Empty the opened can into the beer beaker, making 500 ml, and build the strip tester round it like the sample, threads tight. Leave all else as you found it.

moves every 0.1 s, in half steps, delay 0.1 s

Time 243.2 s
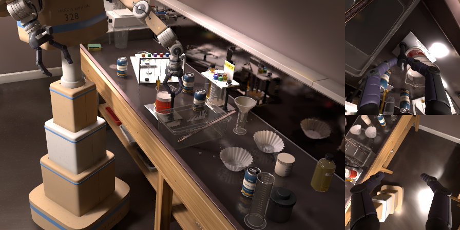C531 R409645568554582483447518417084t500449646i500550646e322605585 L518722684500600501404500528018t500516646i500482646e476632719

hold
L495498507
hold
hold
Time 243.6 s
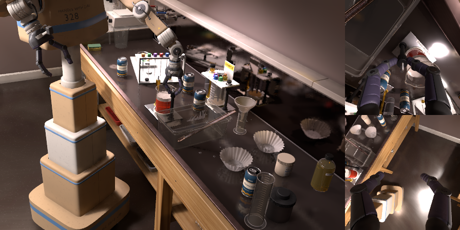C531 R409645568554582483447518417084t500449646i500550646e322605585 L518722684500600500404500528018t500516646i500482646e476632719

L495498509
L495500509
L495502509
L495504509t500488495i500517493
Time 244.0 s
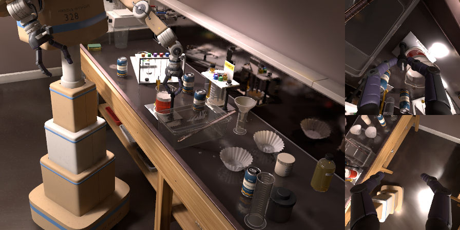C531 R409645568554582483447519417084t500449646i500550646e322605585 L518723685500600500404500528018t500516646i500482646e476632719

L495504507t500486494i500520492
Lt500484493i500523490
Lt500482492i500526488
Lt500481491i500529486
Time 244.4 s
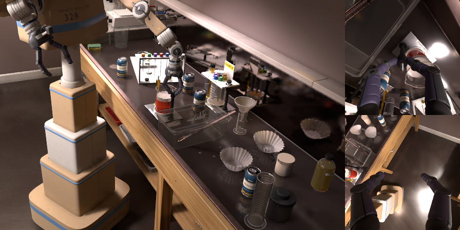C531 R409645568554582483447519417084t500449646i500550646e322605585 L518723684500600500404500528017t500516645i500482646e476632719

Lt500480491i500530486
hold
hold
L495498509
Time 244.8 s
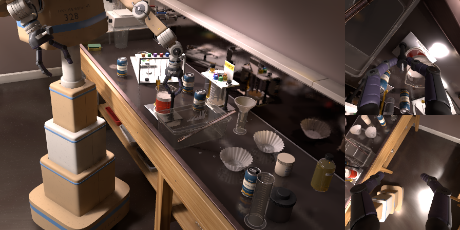C531 R409645568554582483447519417084t500449646i500550646e322605585 L518723684500600500404500528016t500515645i500482646e476632719

L495494507
L497490506
L496484504t500482492i500526488
L496482504t500489496i500518494
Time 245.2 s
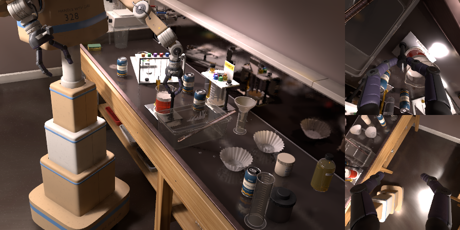C531 R409645568554582483447518417084t500449646i500550646e322605585 L518722685500600500404500528016t500515645i500482646e476632719

L497486506t500491497i500514495
L497490506
hold
Li500514495
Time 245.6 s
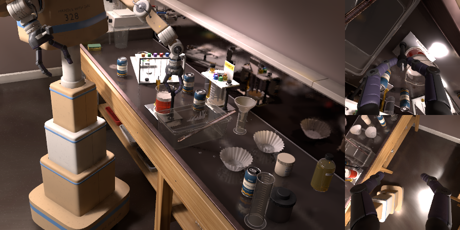C531 R409645568554582483447519417084t500449646i500550646e322605585 L518720684500600500404500528018t500516646i500482646e476630719

hold
hold
hold
hold
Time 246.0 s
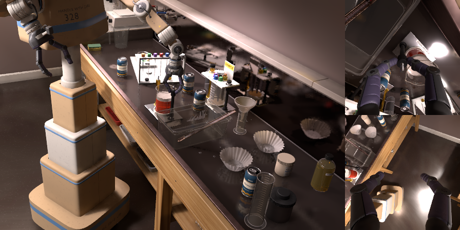C531 R409645568554582483447518417084t500449646i500550646e322605585 L518720684500600500404500528018t500516646i500482646e476630719

hold
hold
hold
hold
